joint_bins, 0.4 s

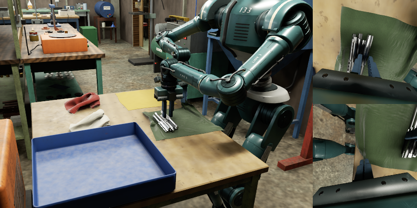R joints 49 51 -85 135 54 -79 -27, 259 -126 47, -1 17 -99, 94 34 5, 2. L joints 52 8 -77 91 52 -95 -17, 386 -34 31, 1 0 -100, -100 5 -1, 18. Torso joints 434. Base. Camera 873 958 518, -37 -85 -37, -92 40 2

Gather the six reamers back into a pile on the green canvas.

128 128 128 128 128 128 128 0 131 128 130 132 131 123 130 42 128 128 128 128
